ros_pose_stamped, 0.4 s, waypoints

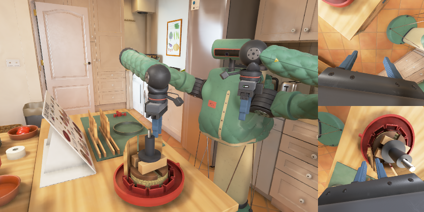R 732 141 175, 0 0 -100, 84 55 0, 26. L 493 342 260, 0 0 -100, -94 -34 0, 76. Base. Camera 1150 674 476, -60 -75 -28, -79 62 2
right_pose: {position: {x: 0.7317, y: 0.1408, z: 0.1752}, orientation: {x: -0.476, y: -0.879, z: 0.001, w: 0.002}}
right_gripper: {position: 0.0259}
left_pose: {position: {x: 0.4930, y: 0.3425, z: 0.2602}, orientation: {x: -0.819, y: 0.574, z: 0.001, w: 0.000}}
left_gripper: {position: 0.0757}
base: {forward: 0.0000, left: 0.0000, turn_left: 0.000}

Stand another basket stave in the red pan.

right_pose: {position: {x: 0.7348, y: 0.1109, z: 0.2450}, orientation: {x: -0.505, y: -0.863, z: 0.001, w: 0.002}}
left_pose: {position: {x: 0.4921, y: 0.3428, z: 0.2605}, orientation: {x: -0.819, y: 0.574, z: 0.001, w: 0.001}}
